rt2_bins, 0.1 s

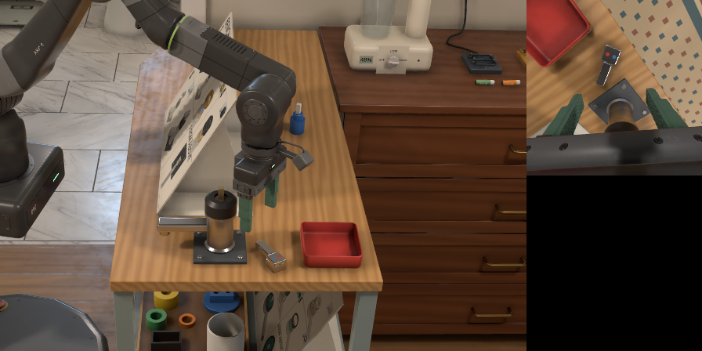R 663 -187 111, 1 0 -100, -35 -94 0, 79. Base. Camera 833 -1473 1031, -11 83 -54, 99 16 5

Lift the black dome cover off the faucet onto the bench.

0 115 132 137 128 129 152 70 128 128 128
